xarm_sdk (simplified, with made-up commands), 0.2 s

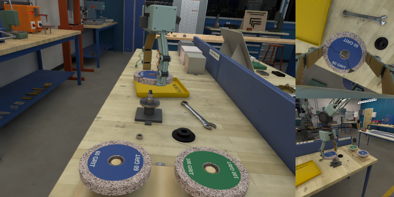R 604 -646 138, -2 1 -100, -93 -36 1, 144. Base. Camera -151 -644 358, 92 2 -38, 4 -100 6
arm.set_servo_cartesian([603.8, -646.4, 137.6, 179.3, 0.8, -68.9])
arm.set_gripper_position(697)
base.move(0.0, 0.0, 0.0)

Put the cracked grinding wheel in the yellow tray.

arm.set_servo_cartesian([659.5, -652.9, 139.4, 180.0, 0.1, -66.7])
arm.set_gripper_position(585)
